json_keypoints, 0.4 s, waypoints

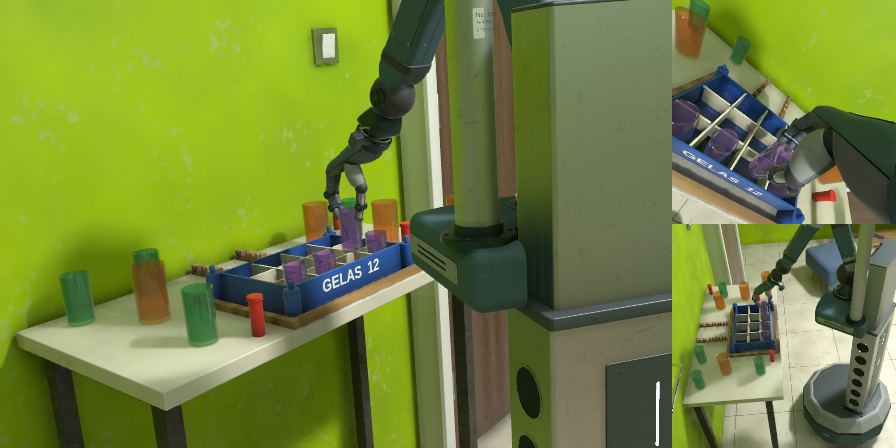R 411 223 138, 0 0 -100, 86 50 0, 34, tips 15 22 124, 21 71 125, 4 71 125. Base. Camera -848 504 411, 96 -19 -22, -22 -97 -8
{"arm": {"points": [411.2, 222.7, 257.7, 387.7, 209.3, 137.7, 434.7, 236.6, 137.8], "thumb": [15.1, 21.7, 124.4], "index": [21.1, 71.2, 125.3], "middle": [3.9, 70.9, 124.7]}, "base": [0.0, 0.0, 0.000]}

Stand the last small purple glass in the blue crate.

{"arm": {"points": [412.4, 223.4, 249.2, 394.9, 213.6, 129.2, 429.7, 233.8, 129.2], "thumb": [16.0, 34.5, 121.1], "index": [20.5, 62.2, 123.2], "middle": [4.1, 67.2, 123.7]}}
